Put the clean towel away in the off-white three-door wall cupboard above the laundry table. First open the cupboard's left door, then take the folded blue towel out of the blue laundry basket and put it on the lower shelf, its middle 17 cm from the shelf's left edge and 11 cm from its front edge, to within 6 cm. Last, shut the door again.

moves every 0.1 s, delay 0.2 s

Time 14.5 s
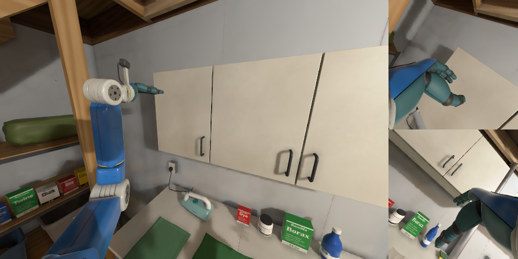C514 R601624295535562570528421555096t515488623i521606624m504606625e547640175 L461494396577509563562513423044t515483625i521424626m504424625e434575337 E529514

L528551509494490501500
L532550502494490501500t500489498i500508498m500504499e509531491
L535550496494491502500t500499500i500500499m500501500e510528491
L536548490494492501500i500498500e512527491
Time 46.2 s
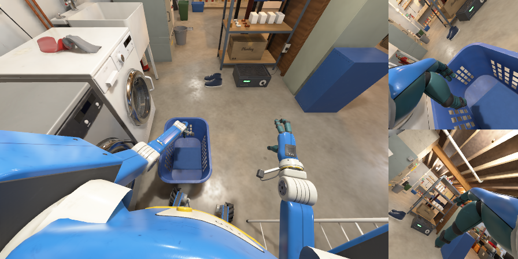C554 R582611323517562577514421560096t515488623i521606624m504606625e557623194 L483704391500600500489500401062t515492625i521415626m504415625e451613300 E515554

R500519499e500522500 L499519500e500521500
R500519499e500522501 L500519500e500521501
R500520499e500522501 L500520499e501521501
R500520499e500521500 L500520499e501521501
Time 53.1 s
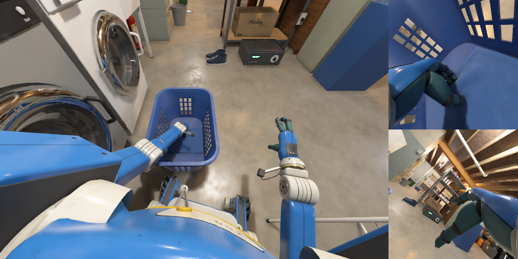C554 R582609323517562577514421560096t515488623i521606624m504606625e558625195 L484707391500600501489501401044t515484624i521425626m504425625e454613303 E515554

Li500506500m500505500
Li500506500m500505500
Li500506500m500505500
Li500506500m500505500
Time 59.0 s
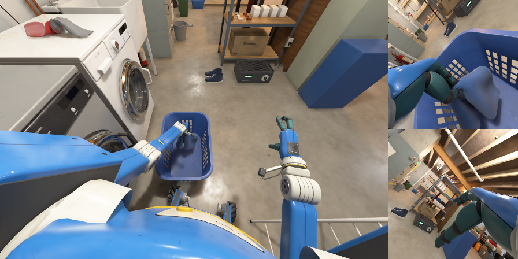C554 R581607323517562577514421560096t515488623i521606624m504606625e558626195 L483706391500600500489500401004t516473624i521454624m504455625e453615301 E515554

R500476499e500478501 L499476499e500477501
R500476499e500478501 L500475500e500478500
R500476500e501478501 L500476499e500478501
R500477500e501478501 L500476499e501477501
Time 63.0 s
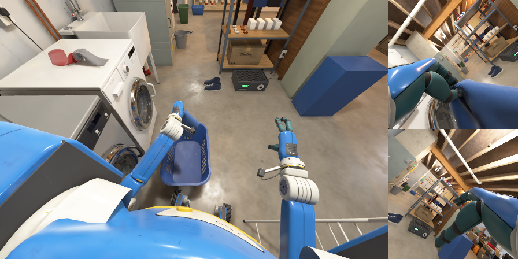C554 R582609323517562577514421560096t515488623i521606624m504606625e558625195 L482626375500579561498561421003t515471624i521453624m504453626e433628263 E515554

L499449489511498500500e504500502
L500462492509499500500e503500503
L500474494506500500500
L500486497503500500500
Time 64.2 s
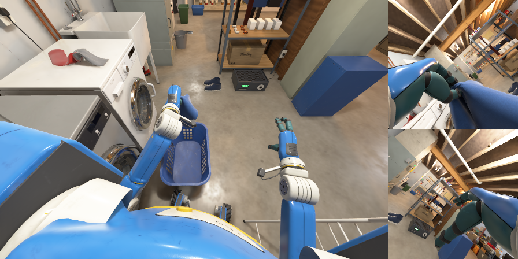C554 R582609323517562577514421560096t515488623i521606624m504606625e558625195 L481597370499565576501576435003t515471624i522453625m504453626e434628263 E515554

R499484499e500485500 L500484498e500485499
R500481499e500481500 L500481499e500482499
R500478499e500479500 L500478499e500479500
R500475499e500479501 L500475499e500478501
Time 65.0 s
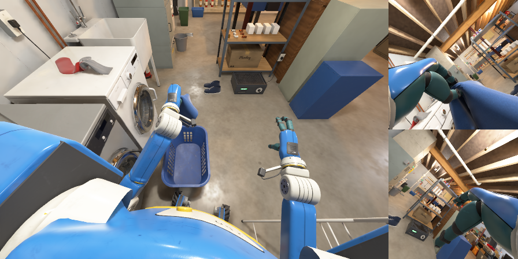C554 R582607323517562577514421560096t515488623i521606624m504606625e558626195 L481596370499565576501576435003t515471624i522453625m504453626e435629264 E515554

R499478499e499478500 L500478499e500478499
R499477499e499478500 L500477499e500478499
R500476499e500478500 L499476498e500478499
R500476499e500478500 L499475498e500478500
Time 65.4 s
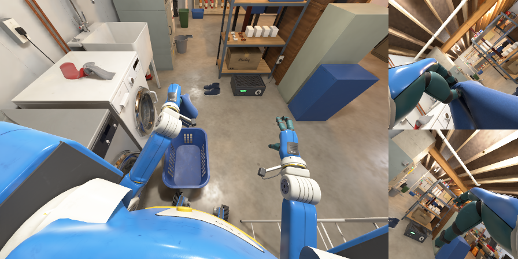C554 R581607324517562577514421560096t515488623i521606624m504606625e558625195 L482596370499565576501576435003t515471624i522453625m504453626e435628264 E515554

R500478499e500478499 L500478499e499478499
R500477499e500478499 L500477499e500478500
R500476499e500478500 L500476499e500478501
R499476498e500478500 L499476499e500478500
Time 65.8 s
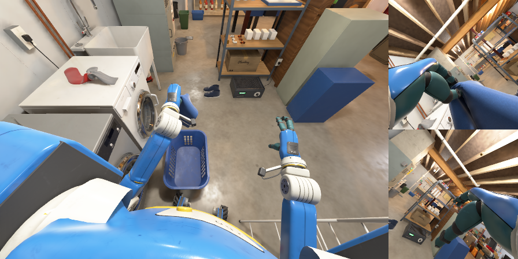C554 R582608324517562577514421560096t515488623i521606624m504606625e558625195 L482596370499565576501576435003t515471624i522453625m504453626e435628264 E515554

R499477498e500478499 L500477499e500478499
R500476499e500478500 L500476498e500478500
R500476499e500478501 L500476498e500478500
R500477499e500478500 L499476499e500478500
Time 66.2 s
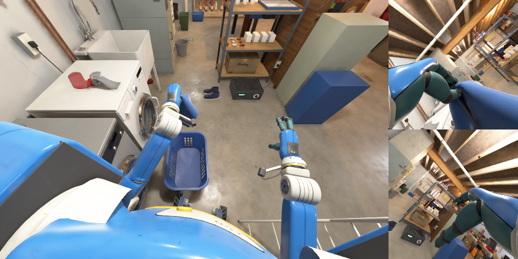C554 R582607323517562577514421560096t515488623i521606624m504606625e558626195 L482596370499565576501576435003t515471624i522453625m504453626e435629264 E515554

R499478499e500478499 L499478499e500478499
R500477499e500478500 L500476499e500478500
R500477499e500478500 L500477499e500478500
R500475499e500478500 L500475499e500478500
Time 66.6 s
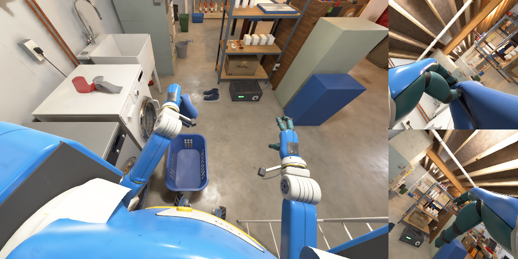C554 R582607324517562577514421560096t515488623i521606624m504606625e558626195 L481596370499565576501576435003t515471624i522453625m504453626e435629264 E515554

R499477499e500478500 L499477498e500478499
R499477498e499478499 L499477498e500478499
R500478498e500478499 L499477498e500479500
R500476499e500479500 L500476499e500479501
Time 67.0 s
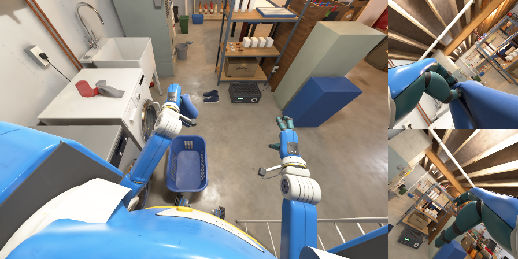C554 R582607323517562577514421560096t515488623i521606624m504606625e558625195 L481596370499565576501576435003t515471624i522453625m504453626e435628264 E515554

R500477499e500478500 L500477499e500478500
R499477499e499478500 L500478499e500478499
R499478499e500478499 L500477499e500478499
R499476499e500478500 L499476498e500478500
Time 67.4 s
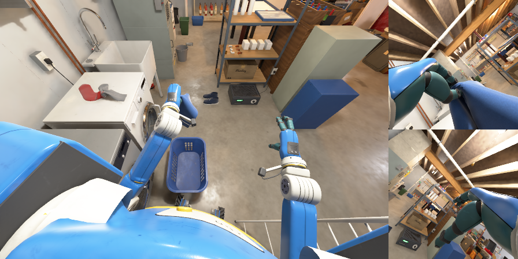C554 R582607323517562577514421560096t515488623i521606624m504606625e558626195 L482596370499565576501576435003t515471624i522453625m504453626e435629264 E515554

R500475498e500478500 L499475498e500478500
R500476498e500478500 L499476498e500478500
R500478499e500478500 L500477499e500478500
R500478499e500478500 L500477499e500478500
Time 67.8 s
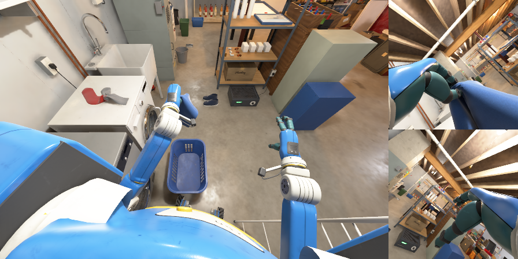C554 R582607323517562577514421560096t515488623i521606624m504606625e558626195 L481596370499565576501576435003t515471624i522453625m504453626e435629264 E515554

R500477499e500478500 L500477499e500478500
R499477498e500478500 L500477498e500478500
R499478498e500478499 L500477498e499478499
R499481498e499478498 L499480498e499479497
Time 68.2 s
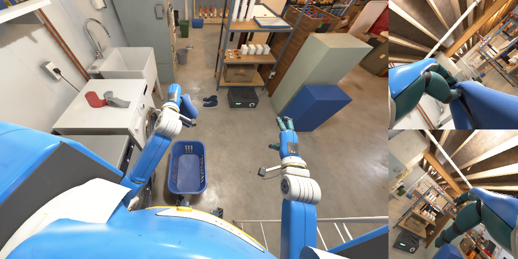C554 R582607323517562577514421560096t515488623i521606624m504606625e558625195 L482596370499565576501576435003t515471624i522453625m504453626e435628264 E515554

R500484499e499480498 L499484499e499481496
R500487499e499485499 L499488499e499486497
R500491499e500492500 L500492499e500492499
L500495499e500497500
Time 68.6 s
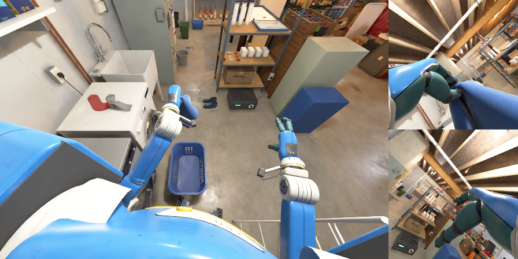C554 R582609324517562577514421560096t515488623i521606624m504606625e558626195 L481598370499565576501576435003t515471624i522453625m504453626e434629263 E515554

Le500500501
hold
hold
hold
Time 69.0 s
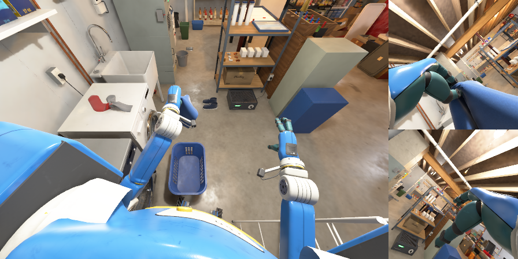C554 R582609324517562577514421560096t515488623i521606624m504606625e558625195 L482598370499565576501576435003t515471624i522453625m504453626e434628263 E515554

hold
E503493
E513471
E526438
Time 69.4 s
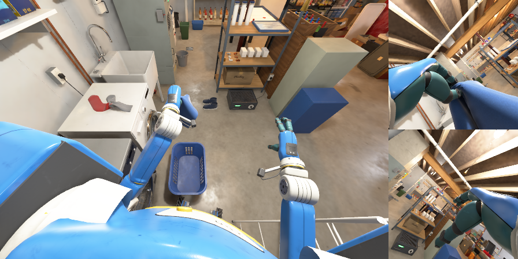C554 R582609323517562577514421560096t515488623i521606624m504606625e558625195 L482598370500565576501576435003t515471624i522453625m504453626e434628263 E515554

E539406
E547388
E546389
E538410
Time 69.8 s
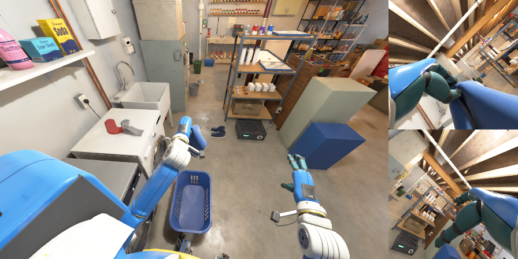C539 R591614311526562574520421558096t515488623i521606624m504606625e553630185 L497603368508565576494576436003t515471624i522453625m504453626e438633266 E522540

E523443
hold
hold
hold
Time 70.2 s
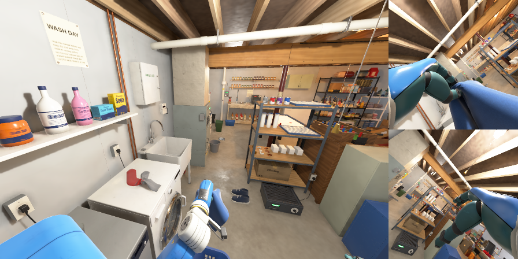C518 R602622293537562570529421554096t515488623i521606624m504606625e546638175 L518611364519565574484576437003t515471624i522453625m504453626e444641273 E531518

hold
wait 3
B496500502
B488500507
B477501514
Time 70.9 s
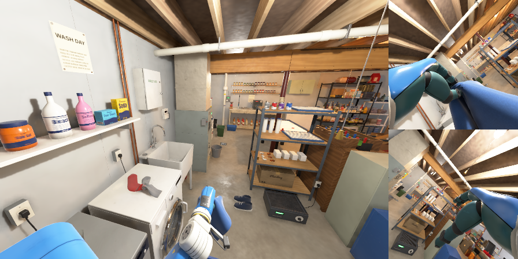C517 R603622293537562570529421554096t515488623i521606624m504606625e546638174 L518611364520565574484576437003t515471624i522453625m504453626e444641272 E531518

B466501520
B456501526
B447500531
B440500535
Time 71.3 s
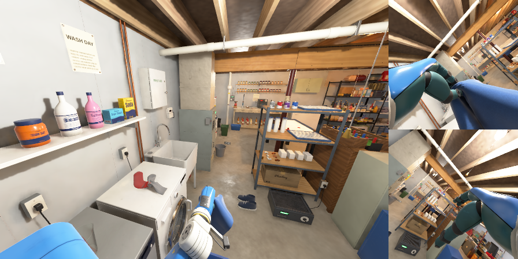C518 R602623292537562569529422555096t515488623i521606624m504606625e544638172 L518612363519565573483576437003t515471624i522453625m504453626e443641271 E531518

B434500539
B431500541
B430500542
B432500541
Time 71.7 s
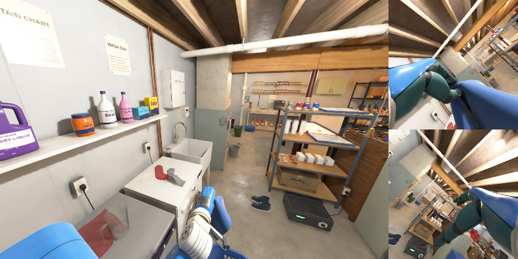C518 R603622292537562569529421554096t515488623i521606624m504606625e544638171 L518611363520565574484576437003t515471624i521453625m504453626e442641268 E531518

B434500539
B439500536
B444500533
B453500528
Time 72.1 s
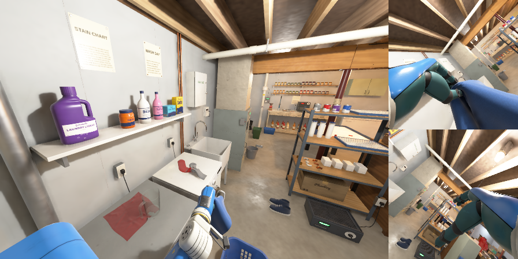C517 R603622293537561570529421554096t515488623i521606624m504606625e547638175 L519611364520565574484576437003t514471624i521453625m504453626e446641273 E531518

B462500523
B472501517
B484501510
B494501505
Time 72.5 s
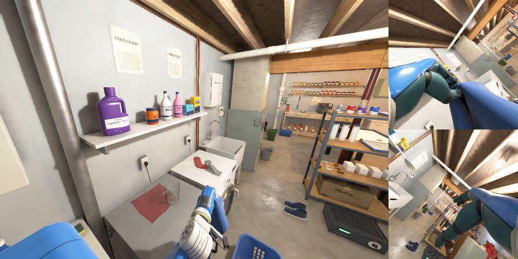C517 R603622293537561570529421554096t515488623i521606624m504606625e547638176 L519611364520564574484576438003t514471624i521453625m504453626e446641274 E531518

B497502507
B495505516
R499499500 B491508527
B488511537
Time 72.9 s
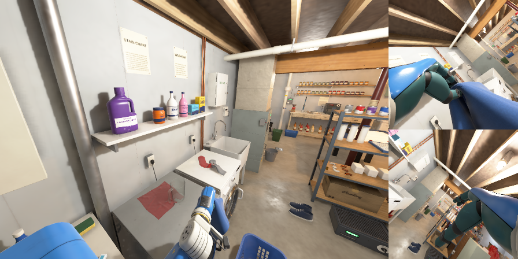C517 R603622293537562570529421554096t515488623i521606624m504606625e546638175 L518611364520565574484576437003t514471624i521453625m504453626e445641274 E531518

B484513547
B480515555
B477517562
B475519570
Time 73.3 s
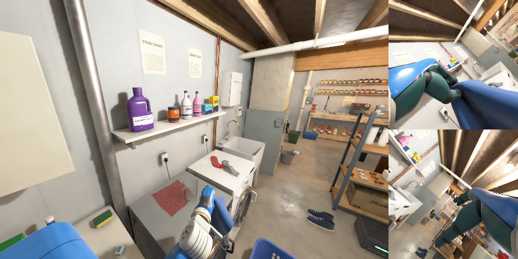C517 R602622293537562570529421554096t515488623i521606624m504606625e544638175 L518611364519565574484576437003t514471624i521453625m504452626e441641272 E531518

B473520576
B471521579
B470522582
B470523584
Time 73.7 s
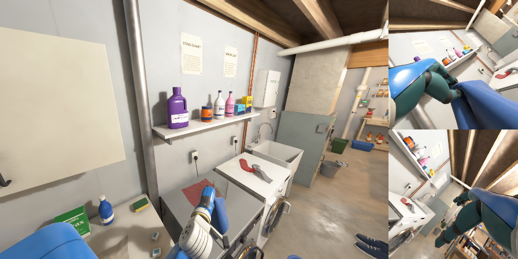C518 R602623292537562569529421554096t515488623i521606624m504606625e544638175 L518611364520565574484576437003t513471623i521453624m504452626e440641270 E531518

B470522583
B470522583
B471522580
B473521575
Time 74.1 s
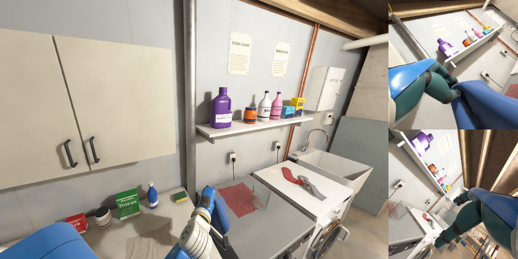C518 R603622292537562569529421554096t515488623i521606624m504606625e546638174 L518611364520565574484576437003t512471623i521453624m504452626e445641273 E531518

B475519570
B477517565
B480515556
B483513548
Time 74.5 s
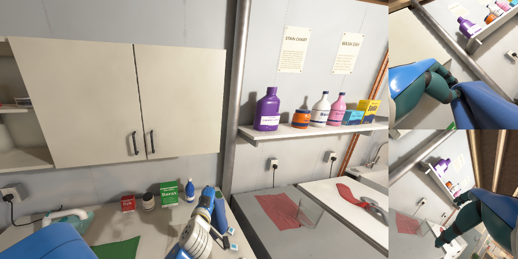C518 R603622292537562569529421554096t515488623i521606624m504606625e546638174 L519611364520565574484576437003t512471623i521453624m504452626e445641272 E531518

B486511539
B489509529
B493506518
B498503509
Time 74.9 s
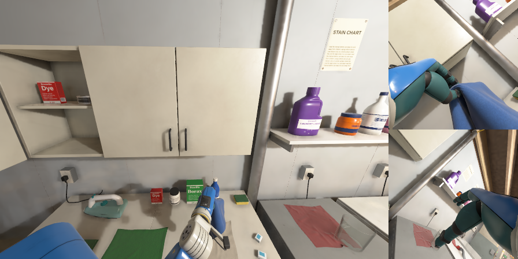C517 R603622293537562569529421554096t515488623i521606624m504606625e547638175 L519611364520565574484576437003t512471623i521454624m504452626e445641272 E531518

B501504509
L503499499 B504510519
B506518533
B509527547
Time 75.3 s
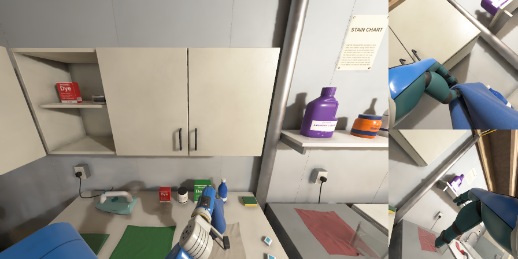C517 R603622293537562570529421554096t515488623i521606624m504606625e546638175 L519611364520565574484576438003t512471623i521454624m504452626e445641273 E531518

B511534559
B512538568
B512541573
B512542575
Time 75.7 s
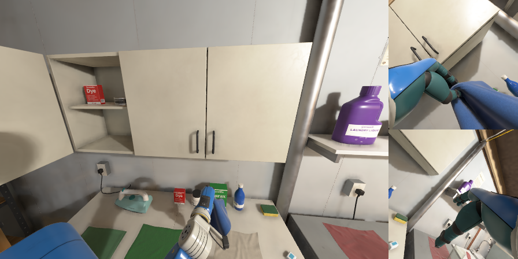C517 R601623294536562570530421554096t515488623i521606624m504606625e542639178 L517611365519564574483576438003t511471623i521454624m504452626e441641276 E531518

B512541575
B512538571
B511534563
B509528551
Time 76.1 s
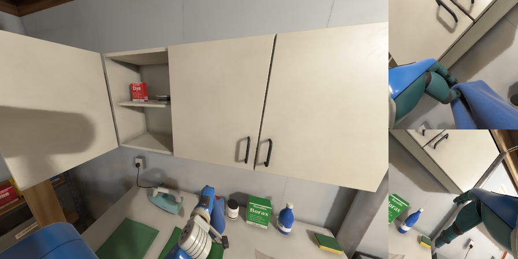C518 R602622292537562569529421555096t515488623i521606624m504606625e545638174 L518611364520565573484576437003t511471623i521454624m504452626e444641272 E531518

B507522539
B504513524
hold
hold
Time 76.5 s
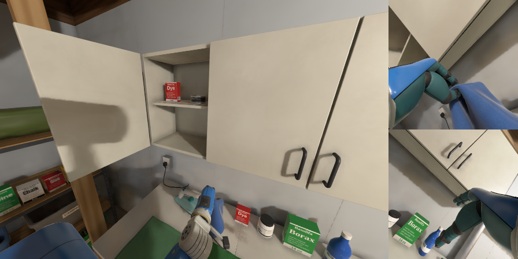C518 R603622292537562569529421555096t515488623i521606624m504606625e547638173 L519611363520565573484576437003t510471623i521454624m504452626e446641271 E531518

hold
hold
hold
hold
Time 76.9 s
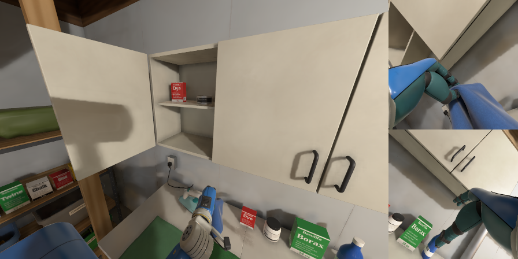C517 R603622292537562570529421554096t515488623i521606624m504606625e547638174 L519611363520565574484576438003t510471623i521454624m504451626e446641273 E531518

hold
hold
hold
hold
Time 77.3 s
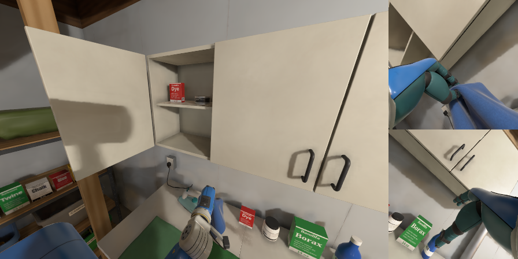C518 R603622293537562570529421554096t515488623i521606624m504606625e546638174 L518611364520565574484576437003t510471623i521454624m504451626e445641273 E531518

hold
hold
hold
hold
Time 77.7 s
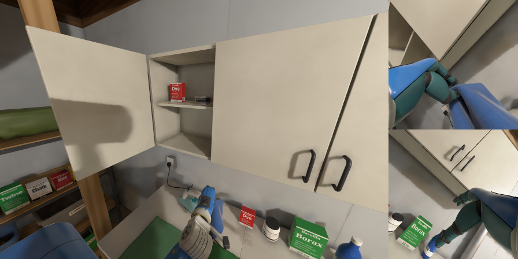C517 R603622293537562570529421554096t515488623i521606624m504606625e546638175 L518611364520565574484576437003t510471623i521454624m504451626e445641273 E531518

hold
hold
hold
hold
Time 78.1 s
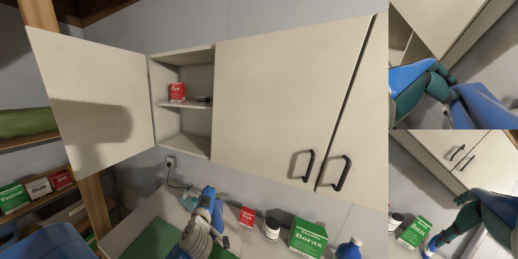C517 R603622293537562570529421554096t515488623i521606624m504606625e546638175 L518611364520565574484576437003t510471623i521454624m504451626e445641273 E531518

L499498499
L495494501
L490489504
L482480508500501500500
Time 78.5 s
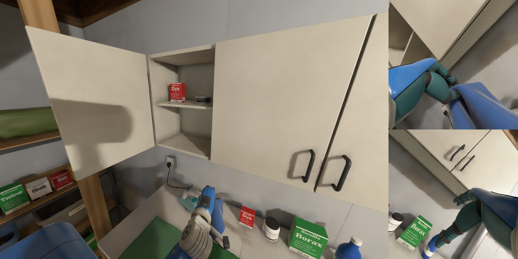C517 R603622293537562570529421554096t515488623i521606624m504606625e546638175 L518611364520565574484576437003t510471623i521454624m504451626e444641273 E531518

L474472513500502500500
L466464517500503500500
L460458520500503500500e468481536
L458456521501503500500e465476537
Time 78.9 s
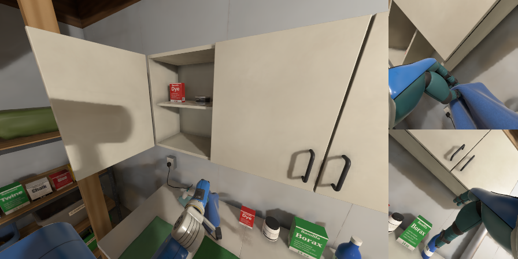C517 R602622293537562570529421554096t515488623i521606624m504606625e545638175 L512604368521565573483576438003t510471623i521454624m504451626e440639279 E531518

L458455521501502500500e466473534
L459455522500502500500
L463454523500502500500
L468456526501502500500
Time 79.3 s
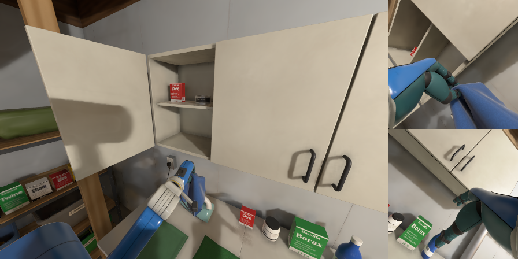C518 R603622293537562570529421554096t515488623i521606624m504606625e546638174 L496587377524565573480576439003t511471623i521454624m504452626e426630293 E531518

L472456529
L479459533500501500500
L486462537
L495469540
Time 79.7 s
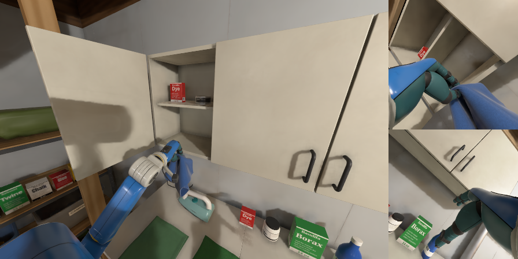C517 R603622293537562570529421554096t515488623i521606624m504606625e546638174 L482569388526564572478577440003t511471623i521454624m504452626e417617306 E531518

L502477540
L511485541
L517492541
L521499539
